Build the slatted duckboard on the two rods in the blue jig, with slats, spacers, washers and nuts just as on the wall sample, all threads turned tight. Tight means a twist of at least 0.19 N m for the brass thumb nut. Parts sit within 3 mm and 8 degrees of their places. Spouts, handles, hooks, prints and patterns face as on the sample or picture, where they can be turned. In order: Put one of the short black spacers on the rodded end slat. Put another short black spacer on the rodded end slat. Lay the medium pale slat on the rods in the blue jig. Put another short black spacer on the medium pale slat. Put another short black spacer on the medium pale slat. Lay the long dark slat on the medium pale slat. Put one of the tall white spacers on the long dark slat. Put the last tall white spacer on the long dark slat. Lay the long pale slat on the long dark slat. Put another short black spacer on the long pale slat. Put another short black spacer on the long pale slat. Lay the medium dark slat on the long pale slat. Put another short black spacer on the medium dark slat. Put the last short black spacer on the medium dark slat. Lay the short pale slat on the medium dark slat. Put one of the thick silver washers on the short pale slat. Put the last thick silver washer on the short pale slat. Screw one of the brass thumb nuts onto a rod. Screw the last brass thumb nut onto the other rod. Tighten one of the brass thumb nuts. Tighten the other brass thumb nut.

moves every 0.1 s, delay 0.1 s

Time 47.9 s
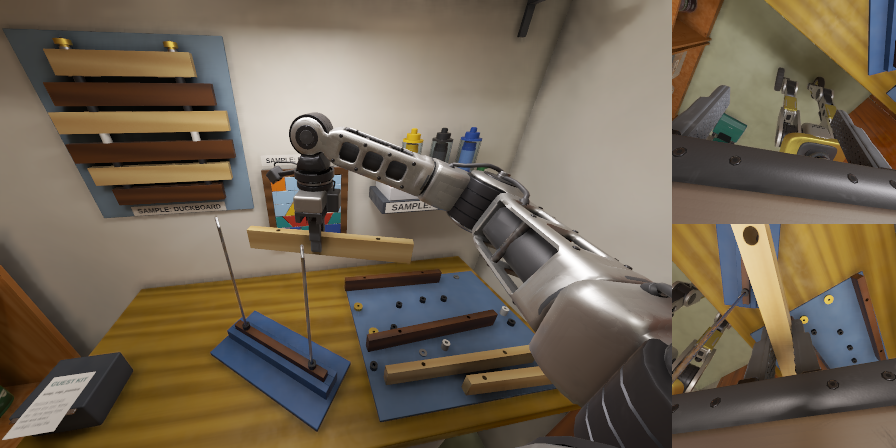C528 R491564347501600500520500598018e556529332 L420537258500600500585500553110e387508199 E468529

R462461486500512501500e468455492
R462460488500512500500e464456488
R463463489500511500500e462465486
R466471490500510500500e464473485
R471482492500509501500e471480486
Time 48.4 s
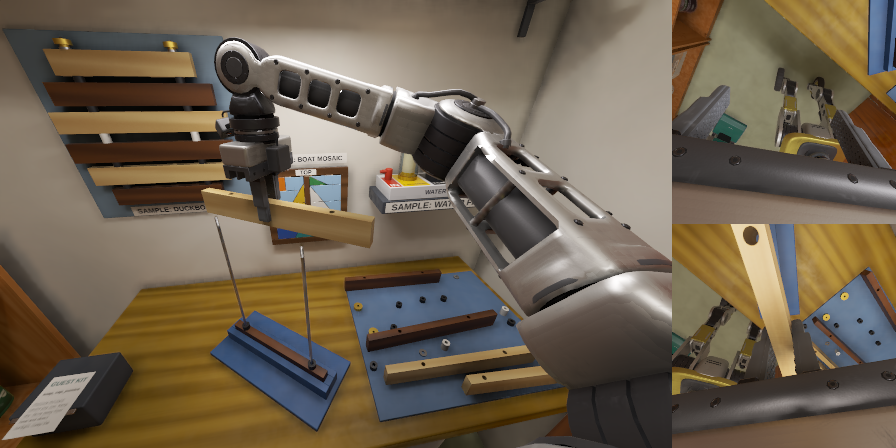C528 R471543340501600500541500591018e537508326 L420536258500600500585500553110e388508200 E468529

R482496496500506501500
R493508499
R499509500
hold
hold
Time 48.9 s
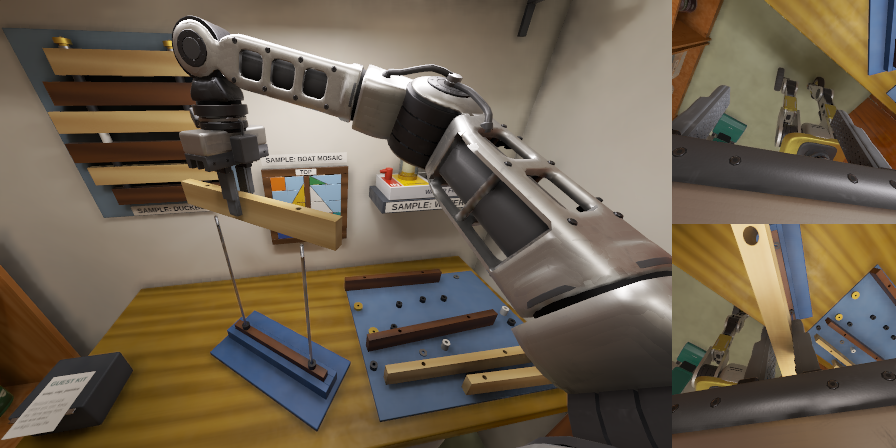C528 R464543338500600500548500588018e533507324 L420536258500600500585500553110e388507199 E468529

hold
R500500500
R500503500
R500508499
R501512499500501499500
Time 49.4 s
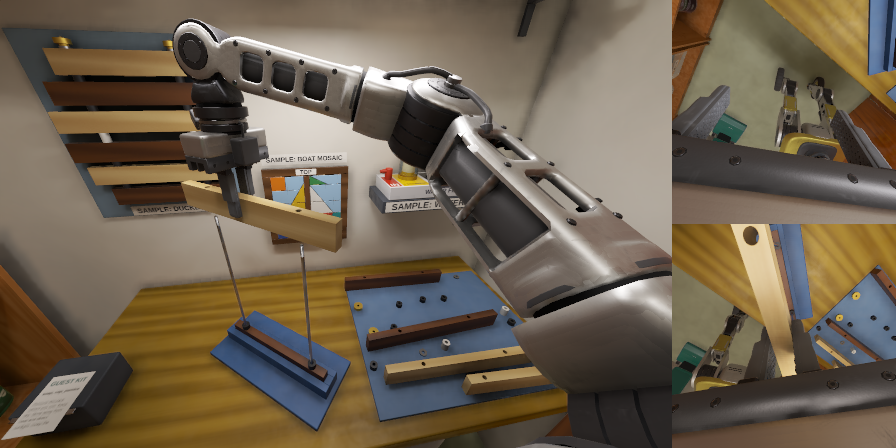C528 R464544338500600500548500588018e533507325 L420536258500600500585500553110e388508200 E468529

R501513499
R500512500500500500500
R500511500
R500511500
R500510500
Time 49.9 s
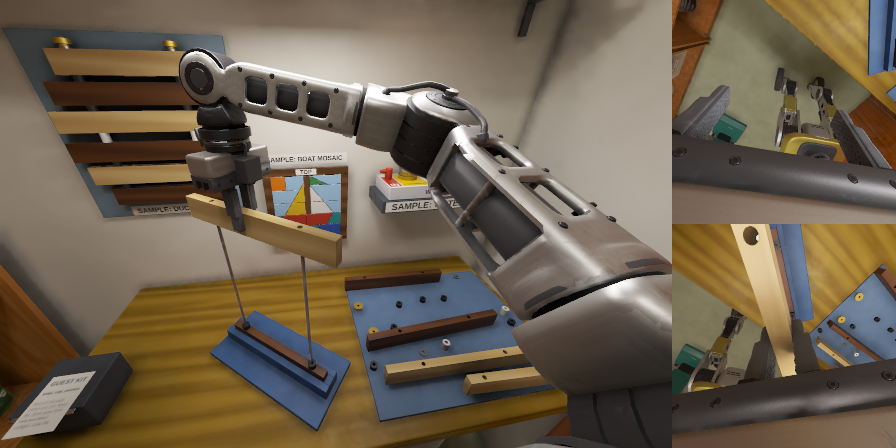C528 R464551338501600500548500588018e534511326 L420536258500600500585500553110e388508200 E468529

R500508500
hold
hold
hold
R500507500
R500518500
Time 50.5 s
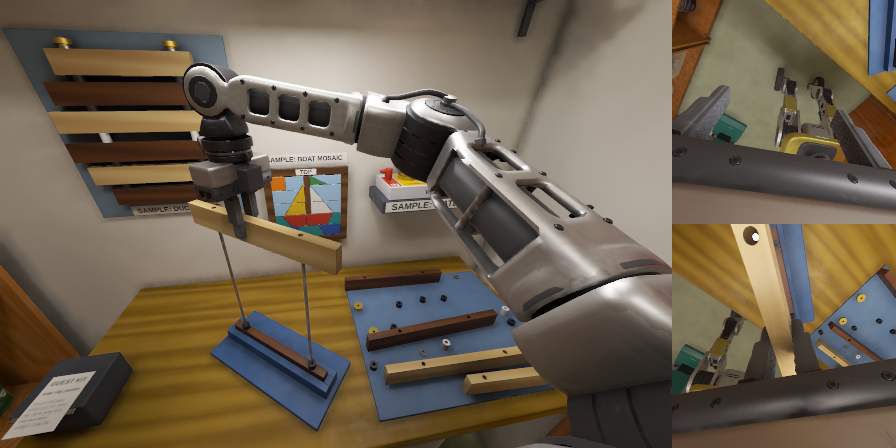C528 R464553338500600500548500588018e534512327 L420536258500600500585500553110e388508200 E468529

R500533500e504512505
R500544500e504516506
R501550500e504520506
R500551500
R500551500
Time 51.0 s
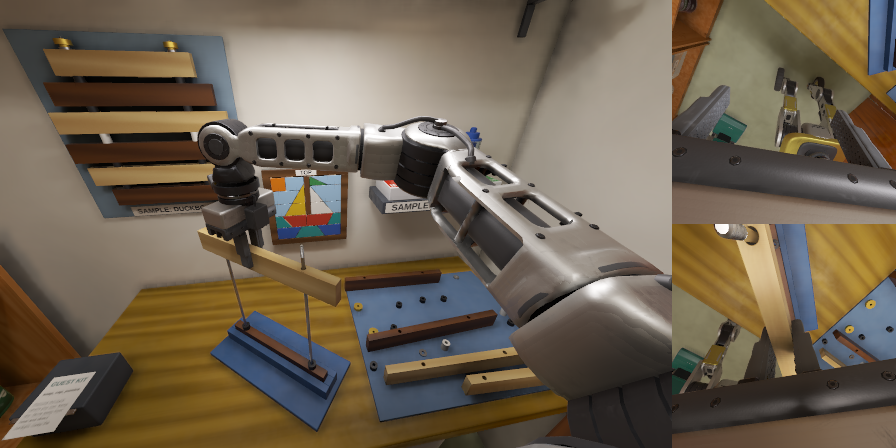C528 R465575338501600500548500588018e536522330 L420536258500600500585500553110e388508200 E468529

R500551500
R501551500
R500551500e496521501
R500551500
R500550500
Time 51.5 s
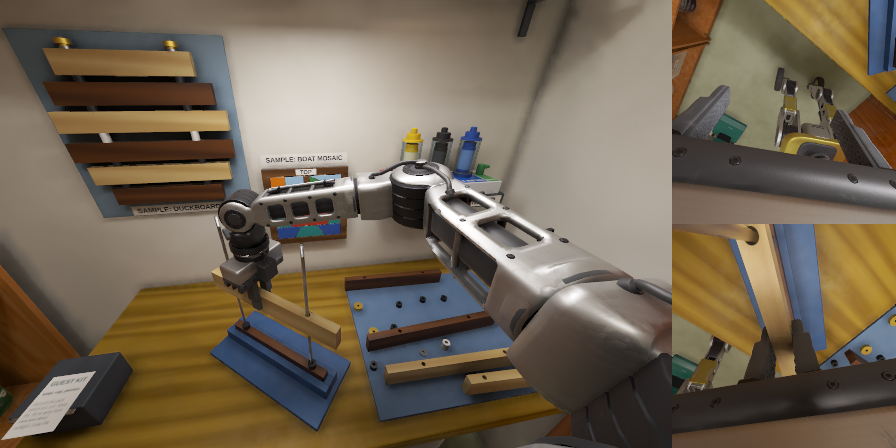C528 R464603338501600500548500588018e534535331 L420536258500600500585500553110e388508199 E468529

R500545500
R500537500
R500525500
R500514500
R500505500
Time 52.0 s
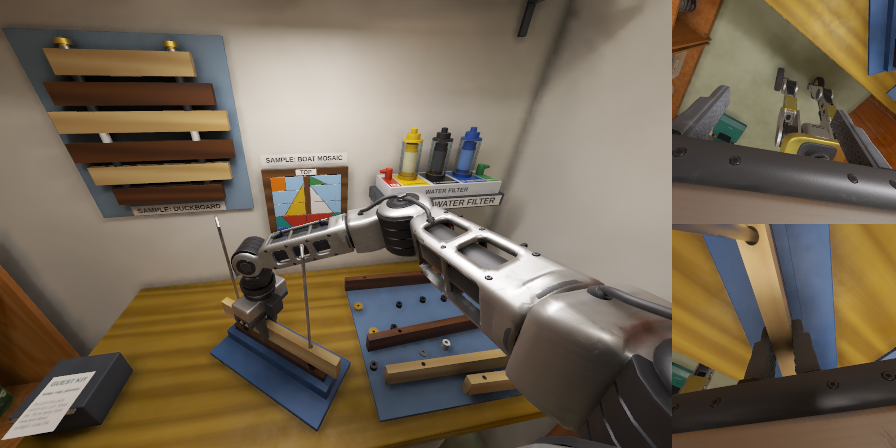C528 R465623338500600500548500588018e532545330 L420536258500600500585500553110e388508200 E468529

hold
hold
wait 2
R500500500500500500513
hold
hold
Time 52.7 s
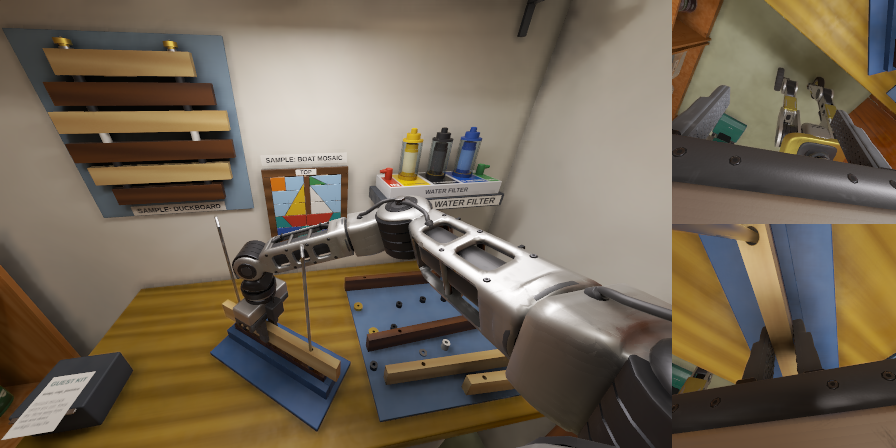C528 R465624338500600500548500588031e532545330 L420536258500600500585500553110e388508200 E468529

hold
R500496499
R500488499
R500477501e502485502
R501467502e503479503
R506468510 Le500500500
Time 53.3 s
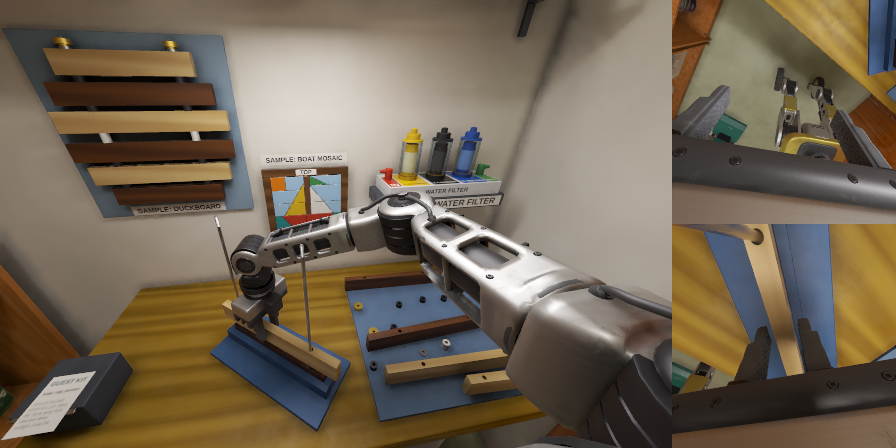C528 R464617338500600500548500588031e533539331 L420536258500600500585500553110e388508200 E468529

R515478526
R523488539
R528496543500499501500
R532499539501498503500
R539503531503497506500
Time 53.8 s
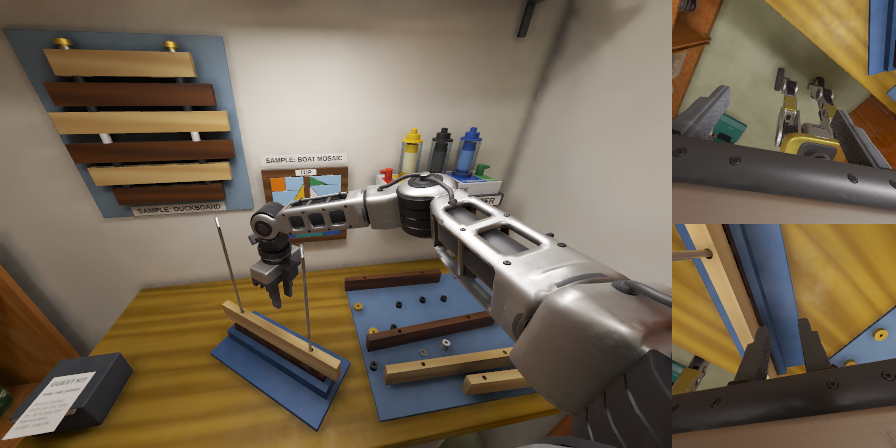C528 R475608355499600500547501588031e544537333 L420536258500600500585500553110e388508199 E468529

R545506523504496508500
R547508516504495510500
R548509513504494511500
R548510511504493511500
R548510511504493511500e551504482
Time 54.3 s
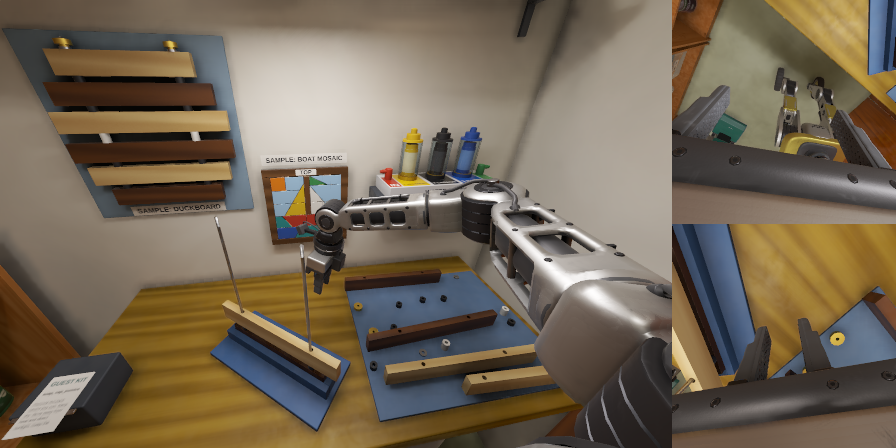C528 R499612366482598506539502592031e574540329 L420536258500600500585500553110e388508199 E468529

R548509511503494512500e547502479
R548509511503494512500
R548509511504494511500
R548509511504494511500
R549509511504494511500
